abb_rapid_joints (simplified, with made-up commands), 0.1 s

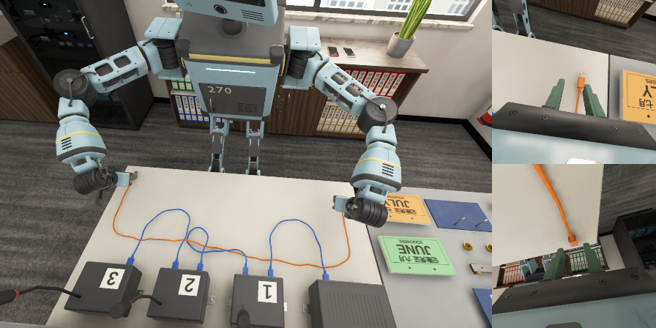R joints 109 50 -116 79 -67 97 26, 398 -385 40, -67 3 -75, -4 -100 0, 36. L joints 106 48 -107 64 -76 107 -167, 443 442 64, -65 3 -76, 4 100 1, 36. Torso joints 429. Base. Camera 910 99 789, -64 -2 -77, -8 100 3
T_ROB_R: MoveAbsJ [109.1,50.1,-116.5,78.7,-67.1,96.7,26.3], v10, fine, tool0;
T_ROB_R: g_MoveTo 35.7;
T_ROB_L: MoveAbsJ [105.8,48.4,-106.5,63.8,-76.4,106.7,-167.5], v10, fine, tool0;
T_ROB_L: g_MoveTo 35.7;
Set_torso [429.2];
Set_base [0.0,0.0,0.0];

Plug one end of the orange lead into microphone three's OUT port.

T_ROB_R: MoveAbsJ [107.3,50.5,-116.7,79.2,-67.9,94.7,26.4], v150, fine, tool0;
Set_base [0.1,0.0,0.0];
